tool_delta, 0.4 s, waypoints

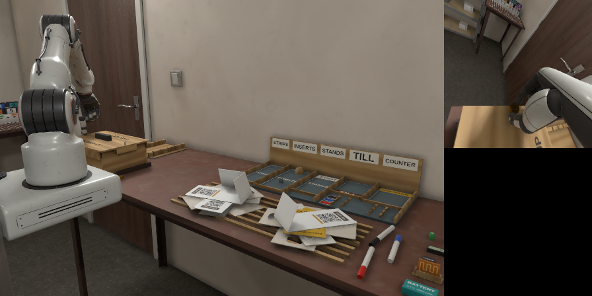R -671 320 1635, 0 100 1, -33 -1 94, 12, tips 21 44 177, 22 91 178, 9 64 98, -14 59 87, -31 58 79. Base. Camera 470, 0 25 97, 100 2 0

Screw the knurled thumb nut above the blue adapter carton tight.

R500500500500500500494t483505500i518495500m500500499r500500499l501500500 B500500500
